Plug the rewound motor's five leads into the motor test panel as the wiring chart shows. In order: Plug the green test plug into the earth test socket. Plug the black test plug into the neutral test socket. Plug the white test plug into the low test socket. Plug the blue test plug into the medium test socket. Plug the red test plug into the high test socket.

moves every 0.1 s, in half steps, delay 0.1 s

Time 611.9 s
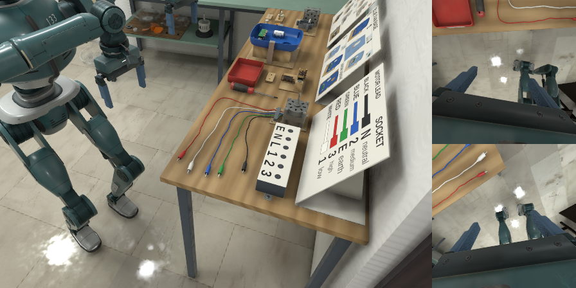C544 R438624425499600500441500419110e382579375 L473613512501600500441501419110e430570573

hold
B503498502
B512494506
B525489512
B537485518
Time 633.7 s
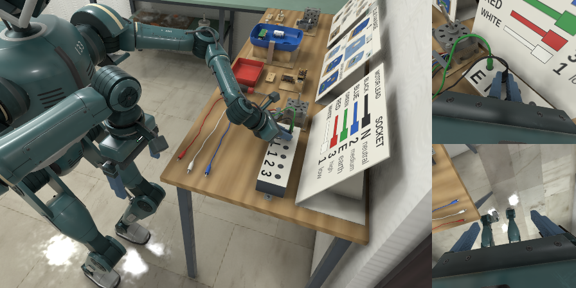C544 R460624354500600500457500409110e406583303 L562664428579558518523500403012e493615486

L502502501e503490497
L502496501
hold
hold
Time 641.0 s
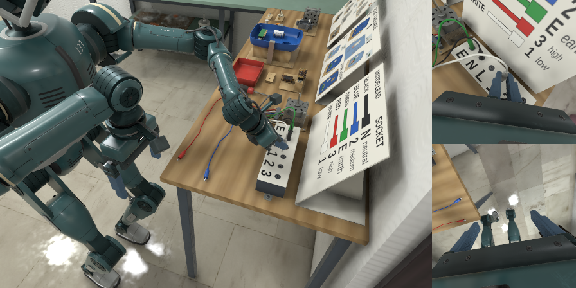C544 R460624354500600500457500409110e406583303 L554655409570569517525499403012e495608471

hold
hold
hold
hold
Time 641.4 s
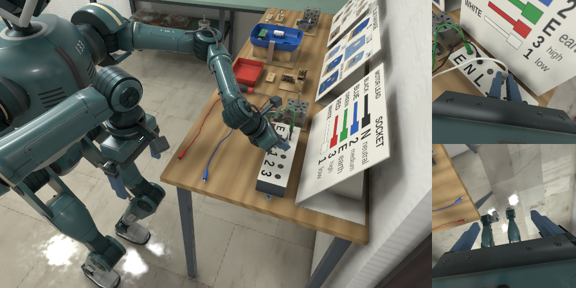C544 R460624354500600500457500410110e406583303 L555655409572567518523500403012e495608470

L500502503
hold
hold
hold
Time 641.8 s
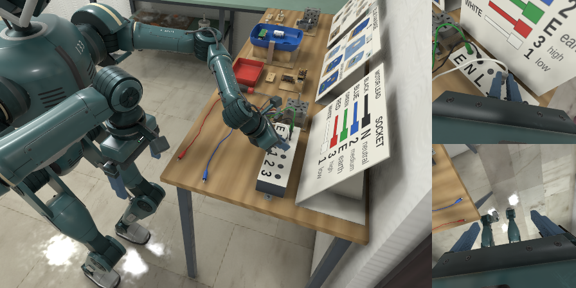C544 R460624354499600500457500410110e406583303 L555656409572567517523500403012e495608471

hold
L498510499
L498522499
L498522499
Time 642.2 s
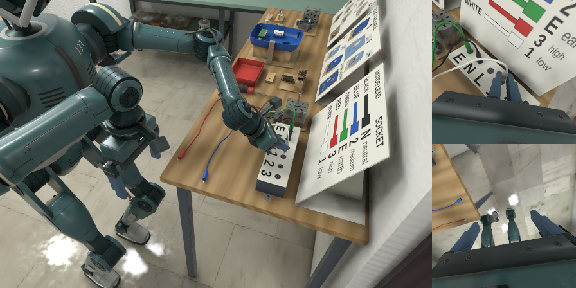C544 R460624354500600500457500410110e406583303 L555657409572567517523500403012e495609471

L498518499
L498518499
L500520500
L500524500
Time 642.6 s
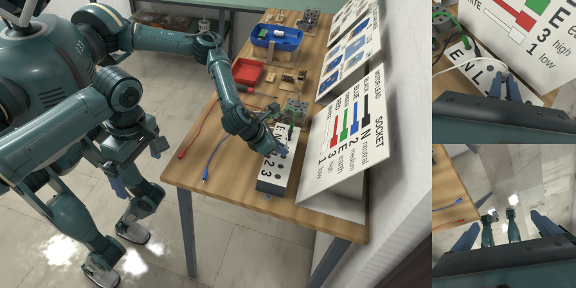C544 R460624354500600500457500410110e406583303 L555661409573567517523500403012e495611470

L499528502
L499528502
L499532502
hold
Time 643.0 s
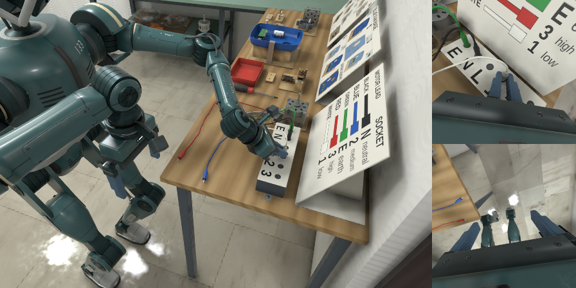C544 R460624354500600500457500409110e406583303 L555663409574566517523500403012e494613470

hold
L499514502
L499508502
L499502502
L499496502
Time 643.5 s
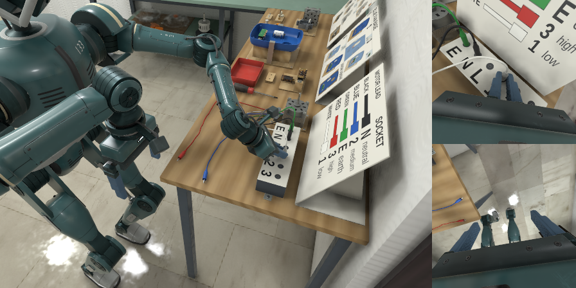C544 R460624354500600500457500410110e406583303 L555664409573566517523500403012e494613470

hold
hold
hold
L499496502500500500516
